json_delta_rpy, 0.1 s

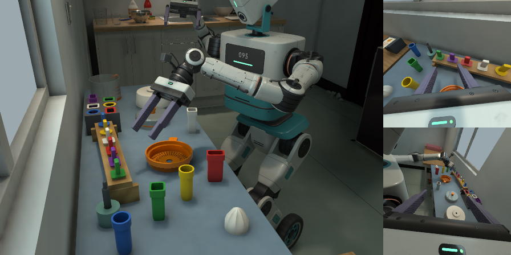R 217 -307 338, 64 64 -42, 74 -67 11, 128. L 733 150 145, 78 7 -62, 9 -100 0, 65. Base. Camera 1182 862 546, -60 -68 -43, -75 66 0

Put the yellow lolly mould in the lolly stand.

{"left": {"position": {"x": -3.5, "y": 21.7, "z": 0.5}, "rotation": {"roll": 0.3, "pitch": -0.5, "yaw": 0.0}}}
